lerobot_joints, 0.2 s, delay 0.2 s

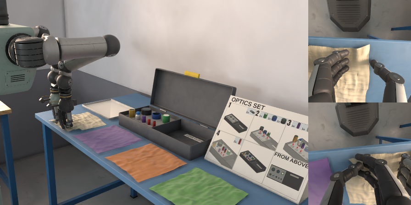R joints 93 8 -117 124 -66 -12 117, 315 -23 27, -1 0 -100, 8 100 0, 0, tips 0 -2 142, 23 -1 143, 0 14 148, -23 -1 143. L joints 93 28 -121 129 -64 -15 92, 339 127 20, -1 0 -100, 8 100 0, 52, tips 0 36 144, 23 -34 146, 0 -34 147, -23 -34 147. Torso joints 787. Base. Camera -426 -1441 647, 66 69 -30, 73 -69 2
{"right_j1.pos": 92.9, "right_j2.pos": 8.1, "right_j3.pos": -116.9, "right_j4.pos": 123.7, "right_j5.pos": -65.9, "right_j6.pos": -11.6, "right_j7.pos": 116.8, "right_grip.pos": 0, "right_thumb_x.pos": 0.0, "right_thumb_y.pos": -1.9, "right_thumb_z.pos": 142.2, "right_index_x.pos": 23.0, "right_index_y.pos": -1.4, "right_index_z.pos": 143.5, "right_middle_x.pos": 0.0, "right_middle_y.pos": 13.8, "right_middle_z.pos": 148.3, "right_ring_x.pos": -23.0, "right_ring_y.pos": -1.2, "right_ring_z.pos": 143.3, "left_j1.pos": 93.4, "left_j2.pos": 28.0, "left_j3.pos": -121.4, "left_j4.pos": 128.9, "left_j5.pos": -64.1, "left_j6.pos": -15.4, "left_j7.pos": 91.6, "left_grip.pos": 41, "left_thumb_x.pos": 0.0, "left_thumb_y.pos": 35.5, "left_thumb_z.pos": 144.5, "left_index_x.pos": 23.0, "left_index_y.pos": -34.4, "left_index_z.pos": 146.4, "left_middle_x.pos": 0.0, "left_middle_y.pos": -34.1, "left_middle_z.pos": 146.7, "left_ring_x.pos": -23.0, "left_ring_y.pos": -34.1, "left_ring_z.pos": 146.6, "t1.pos": 787.4, "forward.pos": 0.0, "left.pos": 0.0, "turn_left.pos": 0.0}

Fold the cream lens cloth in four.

{"right_j1.pos": 92.9, "right_j2.pos": 8.1, "right_j3.pos": -116.9, "right_j4.pos": 123.6, "right_j5.pos": -65.9, "right_j6.pos": -11.6, "right_j7.pos": 116.7, "right_grip.pos": 0, "right_thumb_x.pos": 0.0, "right_thumb_y.pos": 6.8, "right_thumb_z.pos": 137.8, "right_index_x.pos": 23.0, "right_index_y.pos": -1.5, "right_index_z.pos": 143.5, "right_middle_x.pos": 0.0, "right_middle_y.pos": -1.3, "right_middle_z.pos": 142.8, "right_ring_x.pos": -23.0, "right_ring_y.pos": -0.8, "right_ring_z.pos": 143.1, "left_j1.pos": 92.8, "left_j2.pos": 27.8, "left_j3.pos": -121.6, "left_j4.pos": 128.3, "left_j5.pos": -63.8, "left_j6.pos": -15.9, "left_j7.pos": 91.2, "left_grip.pos": 42, "left_thumb_x.pos": 0.0, "left_thumb_y.pos": 35.6, "left_thumb_z.pos": 144.4, "left_index_x.pos": 23.0, "left_index_y.pos": -34.0, "left_index_z.pos": 146.5, "left_middle_x.pos": 0.0, "left_middle_y.pos": -34.1, "left_middle_z.pos": 146.5, "left_ring_x.pos": -23.0, "left_ring_y.pos": -34.5, "left_ring_z.pos": 146.6, "t1.pos": 787.4, "forward.pos": -0.1, "left.pos": 0.1, "turn_left.pos": 0.0}
